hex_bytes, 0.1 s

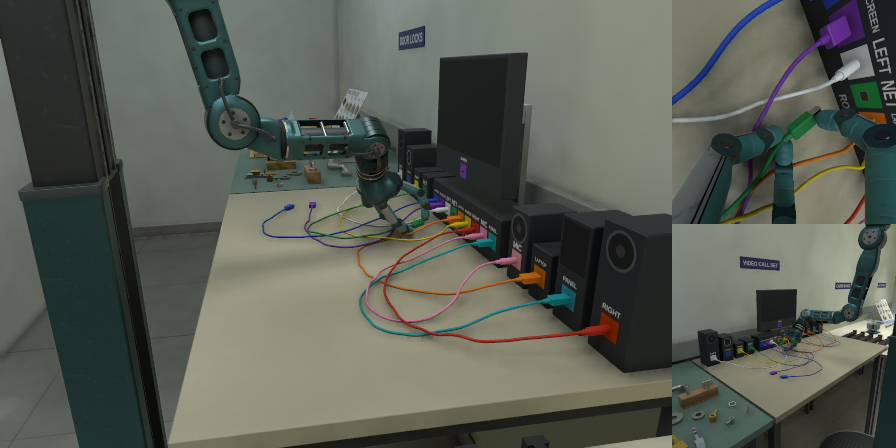R 150 341 1038, 56 82 13, 60 -29 -75, 25, tips 0 -10 153, 38 22 152, -7 4 153. Base. Camera 1210, -1 30 95, 100 3 0

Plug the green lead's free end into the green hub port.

806801801800800800D5D800800800800800800800800800800800800
